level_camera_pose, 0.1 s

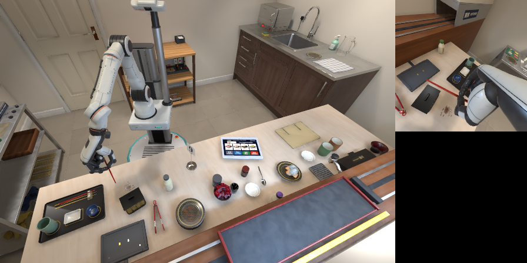R -439 750 475, 30 95 -4, -78 22 -58, 0, tips 25 56 155, 26 77 157, 10 64 89, -15 61 79, -31 59 72. Base. Camera 985, 0 72 70, 100 0 0
R390688369530595496422522442000t500500500i500500500m500500500r500500500l500500500 B500500500

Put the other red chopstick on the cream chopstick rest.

R382691365530596500431521430000t502506497i501495497l501500500
